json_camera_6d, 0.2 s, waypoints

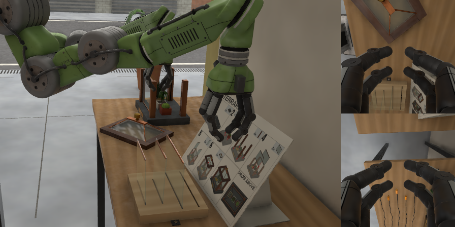R 116 38 819, -6 93 35, 97 -3 24, 17, tips 19 -17 147, 18 17 147, -18 17 147, -18 -17 146. L -49 -103 1454, -8 93 36, 96 -2 27, 18, tips 18 17 147, 18 -17 147, -18 -17 147, -18 17 147. Base. Camera 672, 6 -93 -36
{"right": {"position": [0.116, 0.038, 0.819], "rotation": [-0.239, -0.356, 0.903, 0.969, -0.034, 0.243], "gripper": 0.017, "thumb": [0.019, -0.017, 0.147], "index": [0.018, 0.017, 0.147], "middle": [-0.018, 0.017, 0.147], "ring": [-0.018, -0.017, 0.146]}, "left": {"position": [-0.049, -0.103, 1.454], "rotation": [-0.253, -0.369, 0.894, 0.964, -0.017, 0.266], "gripper": 0.018, "thumb": [0.018, 0.017, 0.147], "index": [0.018, -0.017, 0.147], "middle": [-0.018, -0.017, 0.147], "ring": [-0.018, 0.017, 0.147]}, "base": [0.000, 0.000, 0.000]}

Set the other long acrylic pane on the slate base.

{"right": {"position": [0.116, 0.038, 0.819], "rotation": [-0.239, -0.357, 0.903, 0.969, -0.035, 0.243], "gripper": 0.018, "thumb": [0.019, -0.017, 0.147], "index": [0.018, 0.017, 0.147], "middle": [-0.018, 0.017, 0.147], "ring": [-0.018, -0.017, 0.146]}, "left": {"position": [-0.040, -0.082, 1.402], "rotation": [-0.254, -0.367, 0.895, 0.961, 0.008, 0.276], "gripper": 0.017, "thumb": [0.018, 0.016, 0.146], "index": [0.018, -0.017, 0.147], "middle": [-0.018, -0.017, 0.146], "ring": [-0.018, 0.017, 0.147]}, "base": [0.000, 0.000, 0.000]}
